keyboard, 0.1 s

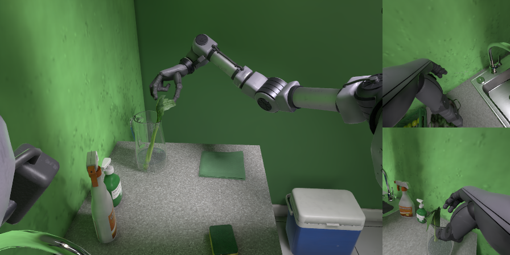R -101 429 991, -18 80 -58, -95 -28 -10, 50, tips 15 14 124, 23 79 125, 5 79 125, -11 40 66, -27 37 60. L -168 224 38, 0 100 0, 100 0 -8, 96, tips 15 12 123, 26 -105 124, 5 -106 125, -16 -106 122, -40 -102 103. Camera 1608, -1 49 87, 100 2 0

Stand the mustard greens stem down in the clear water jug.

R> d9 r5 w9
